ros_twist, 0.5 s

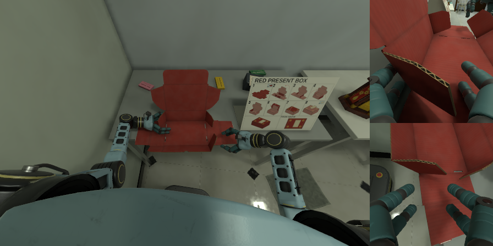R 406 -162 849, 25 65 -72, 95 -1 32, 49, tips 19 -33 131, 19 32 131, -19 32 131, -19 -33 131. L 491 170 808, 29 -90 -31, -95 -32 2, 89, tips 19 53 131, 19 -53 131, -19 -53 131, -19 53 131. Base. Head 8 58. Camera 118 9 1432, 53 8 -85, 14 -99 0

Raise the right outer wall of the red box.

right_twist: {linear: {x: -0.023, y: -0.006, z: -0.061}, angular: {x: 0.18, y: -0.51, z: -0.04}}
right_gripper: {position: 0.066}
right_thumb: {thumb_x: 0.000, thumb_y: -0.013, thumb_z: 0.000}
right_index: {index_x: 0.000, index_y: 0.014, index_z: 0.000}
right_middle: {middle_x: 0.000, middle_y: 0.014, middle_z: 0.000}
right_ring: {ring_x: 0.000, ring_y: -0.013, ring_z: 0.000}
left_twist: {linear: {x: 0.000, y: 0.000, z: 0.000}, angular: {x: 0.00, y: 0.00, z: 0.00}}
left_gripper: {position: 0.075}
left_thumb: {thumb_x: 0.000, thumb_y: 0.000, thumb_z: 0.000}
left_index: {index_x: 0.000, index_y: 0.000, index_z: 0.000}
left_middle: {middle_x: 0.000, middle_y: 0.000, middle_z: 0.000}
left_ring: {ring_x: 0.000, ring_y: -0.002, ring_z: -0.002}
cmd_vel: {linear: {x: 0.000, y: 0.000}, angular: {z: 0.000}}
head: {pan: 0.00, tilt: 0.00}
